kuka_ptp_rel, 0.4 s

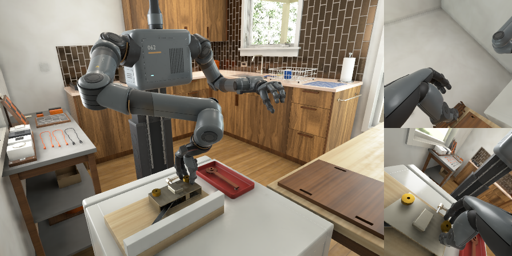R joints 55 40 -65 84 96 -104 -128, 485 -153 78, 2 1 -100, -100 -2 -2, 31, tips 17 23 124, 26 71 125, 6 71 125, -13 41 67. L joints -26 42 -3 135 37 -12 0, 508 250 254, 70 -30 -65, -60 26 -76, 48, tips 17 -15 124, 26 -79 125, 6 -79 125, -13 -40 66. Torso joints 782. Camera 1046 -506 482, -78 53 -33, 57 82 -4

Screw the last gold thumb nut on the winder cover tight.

R: PTP_REL {A1 -0.55, A2 0.50, A3 0.88, A4 -0.21, A5 0.68, A6 0.85, A7 2.29}
R: GRIP(18.1)
R: SET_thumb({thumb_x 0.1, thumb_y 2.9, thumb_z 0.0})
R: SET_index({index_x -0.3, index_y -4.0, index_z 0.0})
R: SET_middle({middle_x 0.0, middle_y -5.3, middle_z 0.0})
L: PTP_REL {A1 -0.02, A2 0.15, A3 0.04, A4 -0.08, A5 0.14, A6 0.14, A7 0.02}
